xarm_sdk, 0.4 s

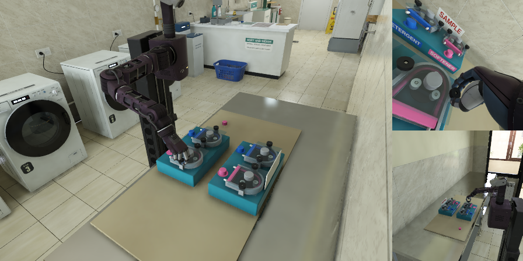R 367 -559 111, -1 0 -100, 95 -32 -1, 16, tips 9 26 104, 21 54 105, 6 55 105, -8 33 51, -17 33 47. Base. Camera 718 -1154 691, -36 76 -55, 92 40 -5
arm.set_servo_cartesian([366.7, -558.9, 111.4, -179.4, 0.0, 71.5])
arm.set_gripper_position(168)
arm.move_thumb(9.3, 25.8, 103.5)
arm.move_index(21.0, 53.8, 104.9)
arm.move_middle(5.6, 55.0, 104.8)
arm.move_ring(-8.1, 33.4, 51.3)
arm.move_little(-17.4, 32.9, 46.6)
base.move(0.0, 0.0, 0.0)

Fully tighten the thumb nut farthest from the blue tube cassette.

arm.set_servo_cartesian([367.5, -560.2, 112.7, -180.0, -0.1, 43.2])
arm.set_gripper_position(7)
arm.move_thumb(10.7, 30.4, 102.3)
arm.move_index(19.9, 51.7, 103.9)
arm.move_middle(4.9, 52.0, 103.8)
arm.move_ring(-8.0, 33.3, 51.0)
arm.move_little(-17.4, 32.9, 45.5)
base.move(-0.1, -0.1, 0.0)
